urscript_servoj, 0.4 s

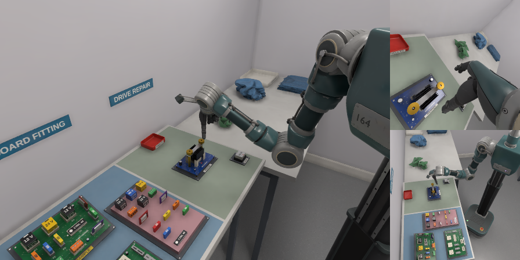R joints 1 10 37 114 -30 -108 62, 294 -502 162, -1 0 -100, -37 -93 1, 96, tips 15 -12 123, 24 105 124, 6 106 125, -10 40 66, -21 39 60. Torso joints 890. Base. Camera 542 304 681, -21 -82 -53, -97 24 1
servoj([0.0215, 0.1830, 0.6434, 1.9931, -0.5290, -1.8914, 1.0760])
rq_move(0)
set_thumb([0.015, -0.012, 0.123])
set_index([0.024, 0.105, 0.124])
set_middle([0.006, 0.106, 0.125])
set_ring([-0.010, 0.040, 0.066])
set_little([-0.021, 0.039, 0.060])
set_torso([0.890])
set_base([0.000, 0.000, 0.0000])

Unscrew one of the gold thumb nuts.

servoj([0.0232, 0.1808, 0.6427, 1.9742, -0.5257, -1.8745, 1.0814])
rq_move(13)
set_thumb([0.015, -0.005, 0.124])
set_index([0.024, 0.095, 0.125])
set_middle([0.006, 0.099, 0.125])
set_base([0.000, 0.000, -0.0001])
